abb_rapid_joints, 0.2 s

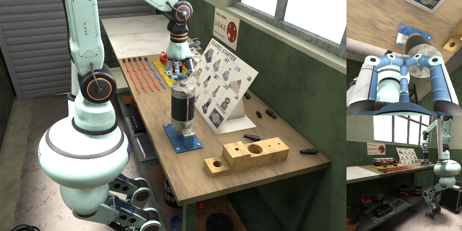R joints -3 -17 131 -1 55 103, 265 11 1021, 1 0 -100, -18 -98 0, 4, tips 0 -10 133, 9 6 133, -9 5 133. Torso joints 216. Base. Camera -69 -933 1509, 26 79 -55, 95 -31 0
MoveAbsJ [-2.6,-16.9,131.1,-0.7,55.4,103.3], vmax, fine, tool0;
g_MoveTo 4.3;
Set_thumb [0.0,-9.9,132.8];
Set_index [8.5,5.7,132.8];
Set_middle [-9.2,4.5,132.9];
Set_torso [215.8];
Set_base [0.0,0.0,0.0];

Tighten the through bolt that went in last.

MoveAbsJ [-2.4,-17.1,131.2,-0.6,55.4,105.3], vmax, fine, tool0;
g_MoveTo 9.8;
Set_thumb [0.0,7.1,118.5];
Set_index [-13.0,-8.6,109.8];
Set_middle [14.6,-6.5,107.9];
Set_base [0.0,0.2,0.0];
